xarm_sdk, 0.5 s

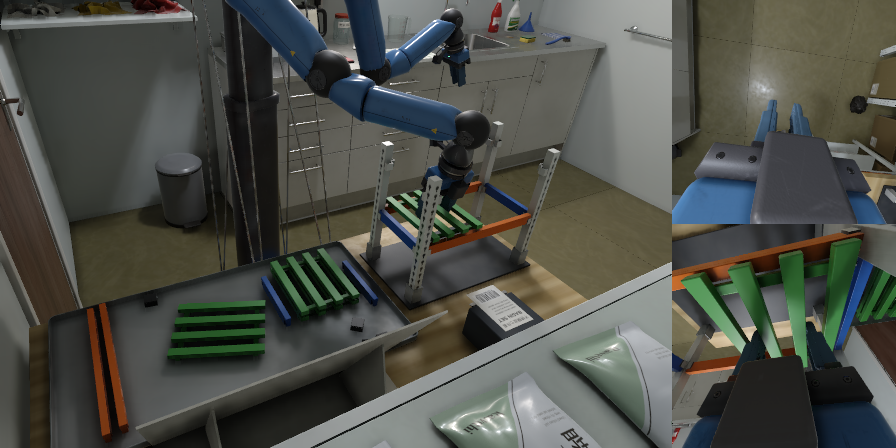R 599 -16 174, -24 6 -97, -27 -96 0, 58. L 192 690 244, 10 38 -92, 95 -31 -2, 22. Base. Camera 1064 -825 730, -57 60 -56, 70 71 5
right.set_servo_cartesian([598.7, -16.0, 174.1, 179.8, 14.2, -15.9])
right.set_gripper_position(522)
left.set_servo_cartesian([192.0, 689.5, 244.4, -178.5, -22.8, 71.1])
left.set_gripper_position(195)
base.move(0.0, 0.0, 0.0)

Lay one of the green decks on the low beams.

right.set_servo_cartesian([598.9, -15.7, 167.0, 179.8, 14.1, -15.9])
right.set_gripper_position(434)
left.set_servo_cartesian([191.9, 689.8, 244.0, -178.5, -22.8, 71.1])
base.move(0.0, 0.1, 0.0)
